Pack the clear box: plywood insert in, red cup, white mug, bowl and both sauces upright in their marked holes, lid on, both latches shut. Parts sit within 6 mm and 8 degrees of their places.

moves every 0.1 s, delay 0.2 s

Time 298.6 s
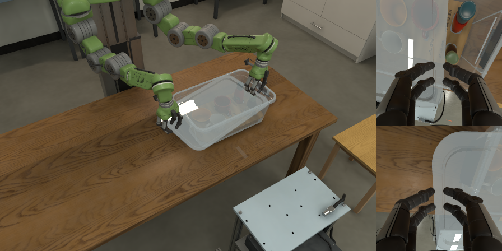C547 R480747482508599507577489563016t519484646i518516646m482516646r482484646e423701532 L581747540492599494577510563015t518515645i518483646m482483646r482515646e523699588

Le501505498 B467556474
L497498500 B467557474
B468556475
B469553477
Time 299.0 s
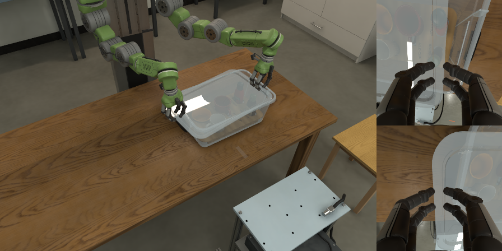C547 R484747501508599507581489557016t519484646i518516646m482516646r482484646e430701553 L589747551491599495581510557015t518515645i518483646m482483646r482515646e534699601

R498499499 B472548478
B476541481
B480533485
B485525489
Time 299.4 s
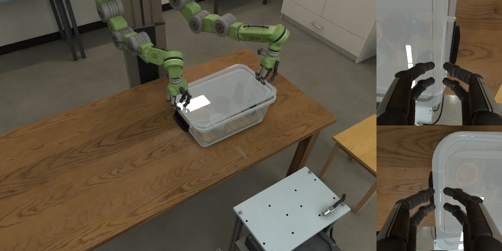C547 R490747518508599506585490552016t519484646i518516646m482516646r482484646e439701574 L598747561491599496585510551015t518515645i518483646m482483646r482515646e547699614

B491515493
hold
hold
hold
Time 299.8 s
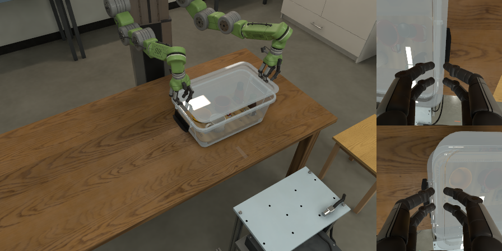C547 R492747525509599506586490549016t519484646i518516646m482516646r482484646e444701584 L602747564491599496587510549015t518515645i518483646m482483646r482515646e553699621

hold
hold
hold
hold
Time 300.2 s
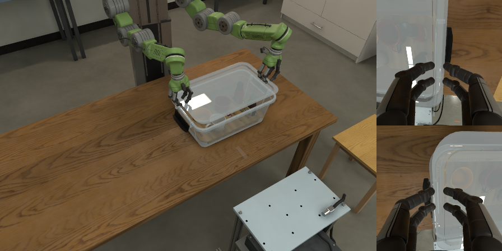C547 R491747524509599506586489549016t519484646i518516646m482516646r482484646e444701584 L601747563491600496587510549015t518515645i518483646m482483646r482515646e553699621

hold
hold
R495501498 L495500497
R494503496 L494502494
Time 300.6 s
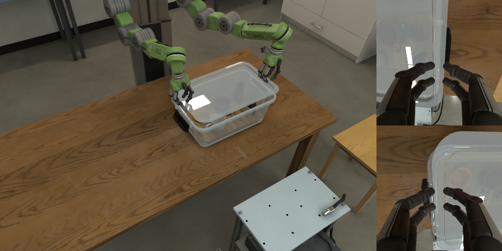C547 R492747524509599506586490549016t519484646i518516646m482516646r482484646e445701584 L601747564491599496587510549015t518515645i518483646m482483646r482515646e553699621

R494507495 L494505493
R494510495 L494509493499501500500
R495513497 L495513496
R497514499 L496514499
